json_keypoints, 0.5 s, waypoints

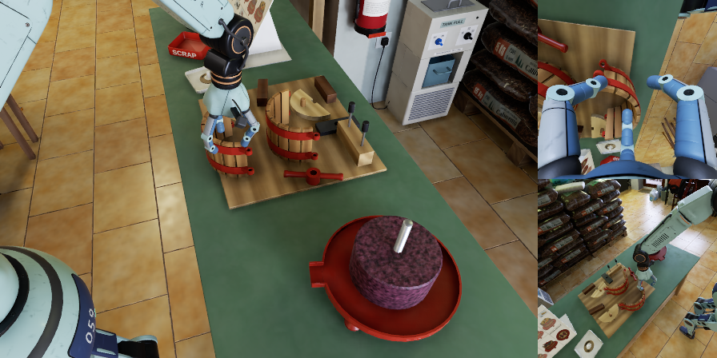R 403 310 905, -11 2 -99, -91 41 11, 64, tips 0 -40 146, 34 20 147, -35 20 147. Base. Camera 322 -356 1491, 17 65 -74, 96 -29 -3
{"arm": {"points": [416.3, 307.7, 1023.9, 441.4, 292.9, 900.1, 365.1, 327.1, 909.1], "thumb": [0.0, -40.1, 146.2], "index": [34.4, 19.7, 146.6], "middle": [-35.0, 20.1, 146.6]}, "base": [0.0, 0.0, 0.000]}

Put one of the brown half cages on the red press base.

{"arm": {"points": [388.5, 419.0, 1027.0, 411.3, 416.0, 901.8, 328.9, 429.4, 915.0], "thumb": [0.0, -40.2, 146.2], "index": [34.0, 19.7, 146.4], "middle": [-34.8, 19.9, 146.6]}, "base": [-0.1, 0.1, 0.001]}
